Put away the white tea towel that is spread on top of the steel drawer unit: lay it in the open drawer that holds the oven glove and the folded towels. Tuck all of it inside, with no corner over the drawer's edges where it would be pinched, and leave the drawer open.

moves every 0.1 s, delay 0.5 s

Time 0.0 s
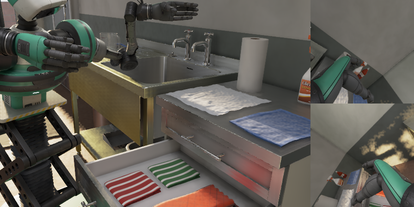C520 R451528429582513556554512417096t515488623i521606624m504606625r487607622l472604602e357593415 L527504532569504428428511432096t515512623i521394624m504394625r487393622l472396602e464568605

hold
L501501500501500500500
L504505499504500501500
L511512497509499503500e503500497
L518520494515499506500e507500494
L524529492521500508500e508499493
L529539491527501510500e508499493
L531548491533502511500e509498491
L531555491537504513500e511497490
L529560493541506514500e511496489
L527563497543508514500e511496489
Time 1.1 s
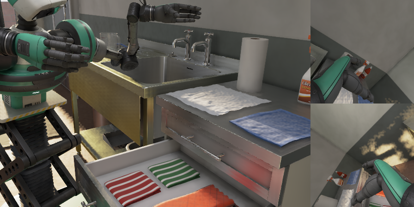C520 R451528429582513555554512417096t515488623i521606624m504606625r487607622l472604602e357593415 L533511530569520430428518433096t515512623i521394624m504394625r487393622l472396602e466567604

L523563502544510515500e511495489
L519562506544511516500e511495489
L515556511542512516500e510493490
L511551515539513516500e508493492
L508544517535513515500e507494493
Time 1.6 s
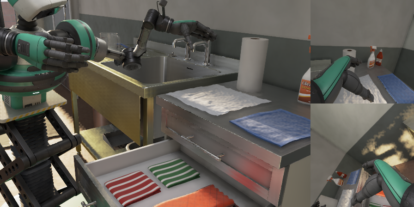C520 R451528429582513555554512417096t515488623i521606624m504606625r487607622l472604602e357593415 L548540526554572456417537457096t515512623i521394624m504394625r487393622l472396602e471566599

L506535517530511513500e506495494
L504527516524509511500e504496495
L503519514518507509500e503496497
L502511509511505506500
L500505504505503502500
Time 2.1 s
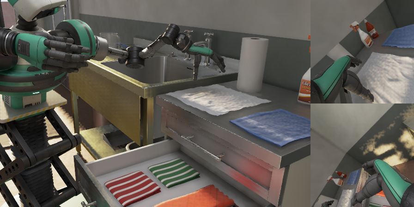C520 R451528429582513555554512417096t515488623i521606624m504606625r487607622l472604602e357593415 L556571533526596513403526502096t515512623i521394624m504394625r487393622l472396602e476563594

L500500501502501500500
hold
hold
L499501500
L499506500
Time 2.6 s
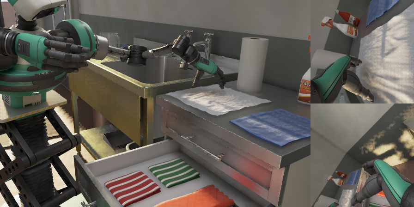C520 R451528429582513556554512417096t515488623i521606624m504606625r487607622l472604602e357593415 L557582541514589543402505521096t515512623i521394624m504394625r487393622l472396602e477561592

L500512500
L500514500
L500514500
L500512500
L500509500
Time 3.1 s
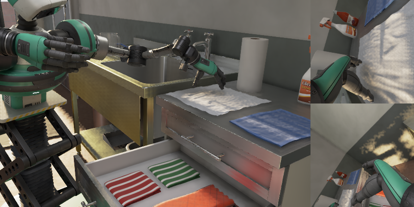C520 R451528429582513556554512417096t515488623i521606624m504606625r487607622l472604602e357593415 L557582541515589544402506521096t515512623i521394624m504394625r487393622l472396602e477562593

hold
hold
L500503501t503499501
Lt504499501
Lt505499501
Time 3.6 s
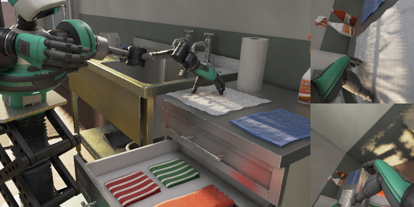C520 R451528429582513556554512417096t515488623i521606624m504606625r487607622l472604602e357593415 L557589541515589544402506521096t514513623i521394624m504394625r487393622l472396602e476563593

Lt506494502i500499500m500507500r500504500l500505503
Lt504490502i501504501m500513501r500512503l499510505
Lt503475504i501513504m499513501r498513503l497511505
Lt501472504i503513503m498510501r495513502l497511505
Lt502472502i503513503m499513499r497513501l498512504
Lt505473500i503513502m500513499r499513500l498512503
Lt508474498i502513501m501512498r501513500l499512503
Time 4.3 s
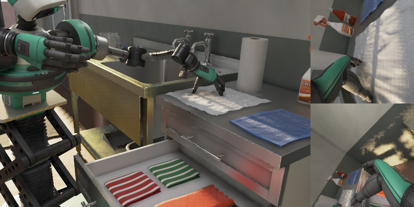C520 R451528429582513556554512417096t515488623i521606624m504606625r487607622l472604602e357593415 L557589541514589544402505521096t513511623i521396625m504400626r487398622l472400605e476563593

L500506500500500501500t510477497i501513501m501512497r501513499l499512502
Lt511478496i501513501m501512497r501512498l500512501
Lt511478493i502513500m500511497r502512498l501511501
Lt509478492i502513500m500509498r502512497l503511500
L499507501t504483492m500509498r502512496l504509499
